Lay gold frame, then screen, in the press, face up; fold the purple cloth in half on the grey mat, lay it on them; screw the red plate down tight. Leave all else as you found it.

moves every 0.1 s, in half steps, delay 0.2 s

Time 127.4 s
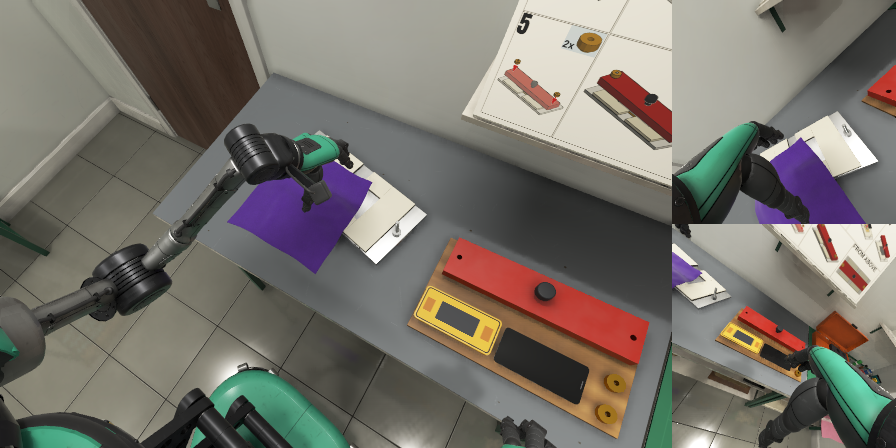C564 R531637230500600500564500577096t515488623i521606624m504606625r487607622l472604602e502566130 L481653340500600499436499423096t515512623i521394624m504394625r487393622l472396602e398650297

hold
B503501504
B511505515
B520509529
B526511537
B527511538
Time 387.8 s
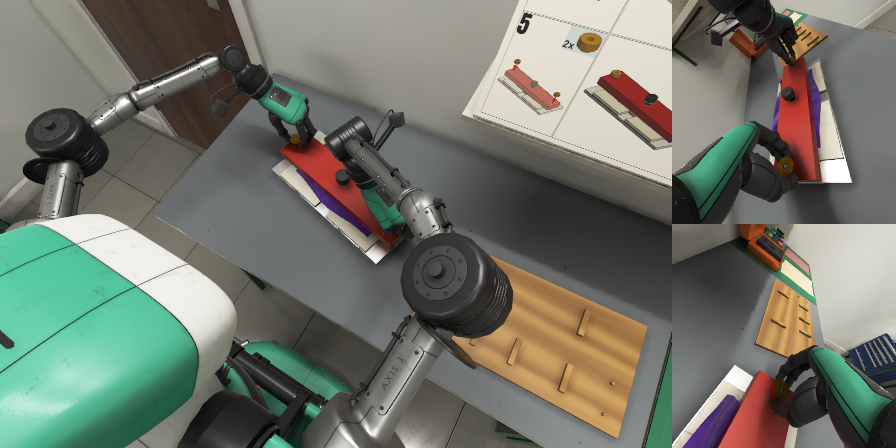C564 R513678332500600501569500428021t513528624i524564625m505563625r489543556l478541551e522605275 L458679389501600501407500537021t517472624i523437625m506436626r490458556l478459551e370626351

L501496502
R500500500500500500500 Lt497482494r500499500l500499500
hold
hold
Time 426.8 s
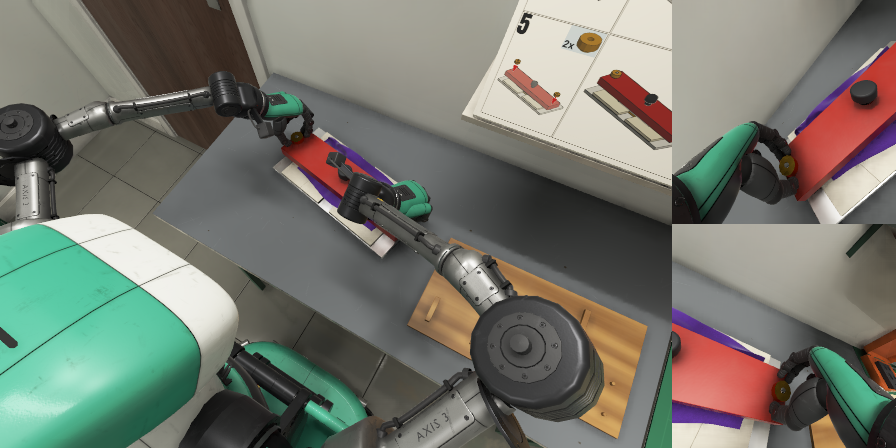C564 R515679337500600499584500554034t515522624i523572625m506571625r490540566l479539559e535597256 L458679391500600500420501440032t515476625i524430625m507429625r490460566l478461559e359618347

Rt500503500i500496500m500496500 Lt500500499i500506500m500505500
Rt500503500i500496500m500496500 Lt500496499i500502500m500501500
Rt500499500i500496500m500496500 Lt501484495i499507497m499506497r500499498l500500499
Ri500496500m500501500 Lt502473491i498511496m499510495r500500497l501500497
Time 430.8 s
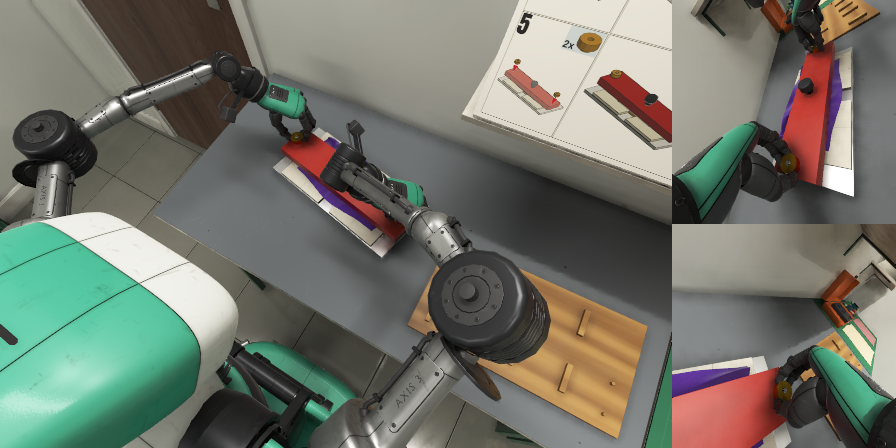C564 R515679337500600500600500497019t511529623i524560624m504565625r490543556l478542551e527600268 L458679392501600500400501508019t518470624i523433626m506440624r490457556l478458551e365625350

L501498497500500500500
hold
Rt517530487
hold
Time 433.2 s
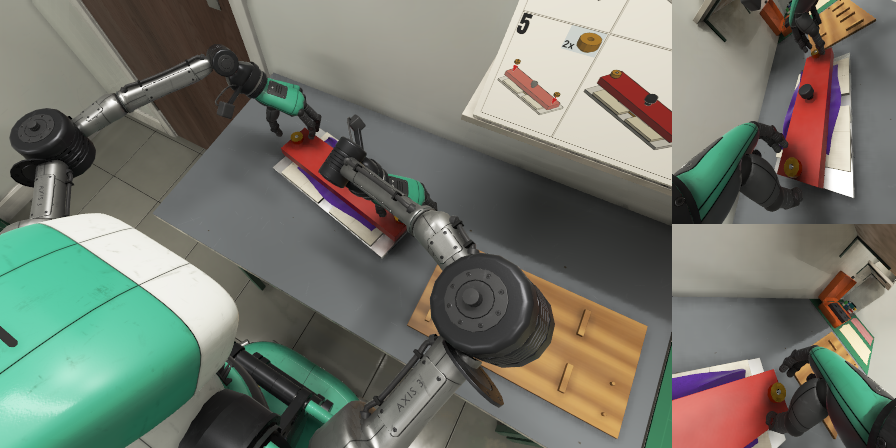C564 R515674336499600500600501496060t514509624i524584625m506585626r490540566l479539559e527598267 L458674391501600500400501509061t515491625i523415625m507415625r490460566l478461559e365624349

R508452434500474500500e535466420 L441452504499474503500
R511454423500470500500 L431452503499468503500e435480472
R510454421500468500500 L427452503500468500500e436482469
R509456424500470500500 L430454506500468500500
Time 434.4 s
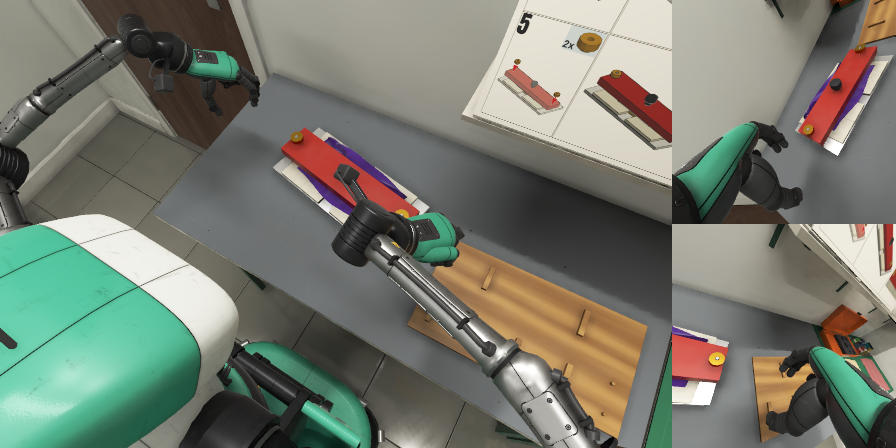C564 R520653306500600500593500537060t514509624i524584625m506585626r490540566l478539560e543595226 L431653393499600500406499466061t515491625i523415625m507415625r490460566l478461559e341619338

hold
hold
hold
hold
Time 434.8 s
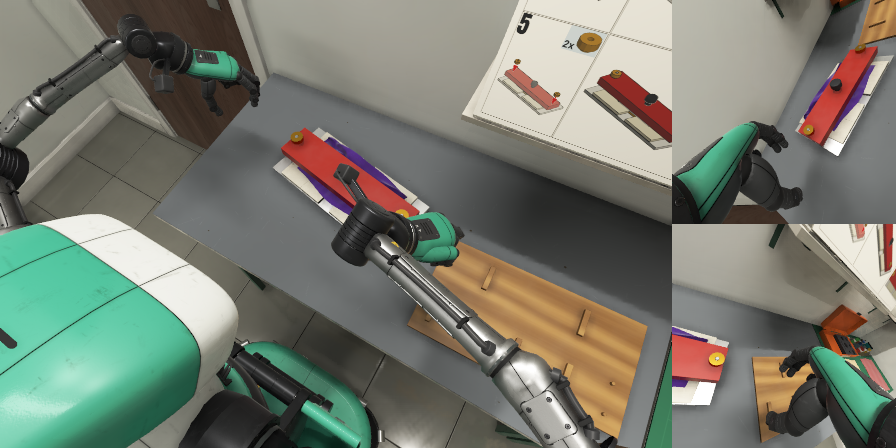C564 R520653306500600500593500537060t514509624i524584625m506585626r490540566l478539560e543595226 L431653393499600500406499466061t515491625i523415625m507415625r490460566l478461559e341619338

hold
hold
hold
hold
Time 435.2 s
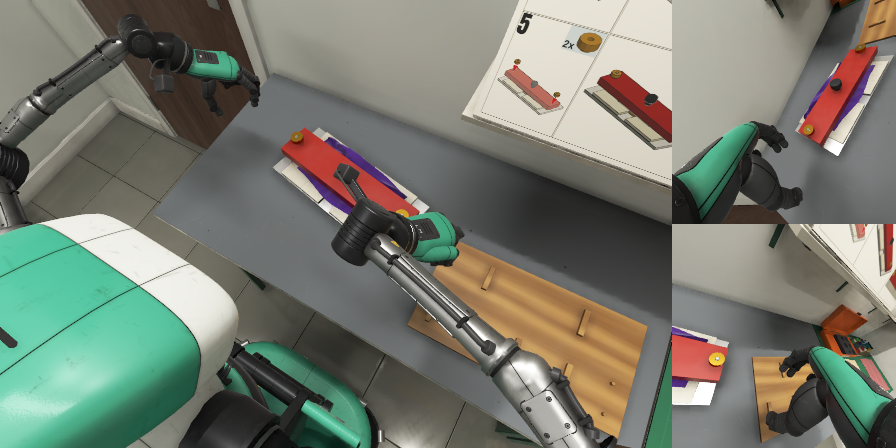C564 R520653306500600500593500537060t514509624i524584625m506585626r490540566l478539560e543595226 L431653393499600500406499466061t515491625i523415625m507415625r490460566l478461559e341619338

done
